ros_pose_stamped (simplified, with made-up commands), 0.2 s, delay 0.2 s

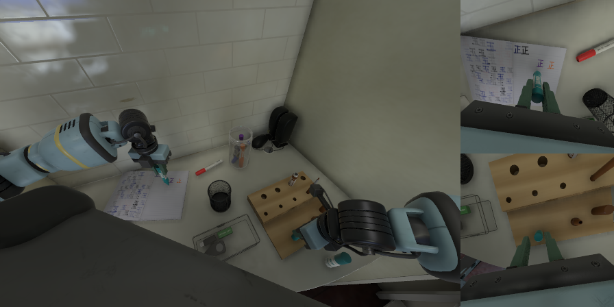R 379 -132 83, 17 18 -97, 70 -72 -1, 30. L 414 376 106, 0 0 -100, 25 -97 0, 19. Base. Head 19 48. Camera 183 25 572, 63 22 -74, 32 -95 0
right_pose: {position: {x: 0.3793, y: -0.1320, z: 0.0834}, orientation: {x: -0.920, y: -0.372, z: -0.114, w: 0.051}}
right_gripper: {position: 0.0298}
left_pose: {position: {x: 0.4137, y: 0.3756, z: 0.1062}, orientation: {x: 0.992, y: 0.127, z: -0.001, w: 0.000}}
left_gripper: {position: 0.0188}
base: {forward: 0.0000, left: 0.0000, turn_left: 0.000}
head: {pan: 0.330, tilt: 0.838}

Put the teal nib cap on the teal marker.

right_pose: {position: {x: 0.3794, y: -0.1319, z: 0.0794}, orientation: {x: -0.920, y: -0.372, z: -0.114, w: 0.051}}
left_pose: {position: {x: 0.4160, y: 0.3691, z: 0.1050}, orientation: {x: 0.992, y: 0.127, z: -0.001, w: 0.001}}
left_gripper: {position: 0.0002}
base: {forward: 0.0000, left: -0.0001, turn_left: 0.000}
head: {pan: 0.327, tilt: 0.837}
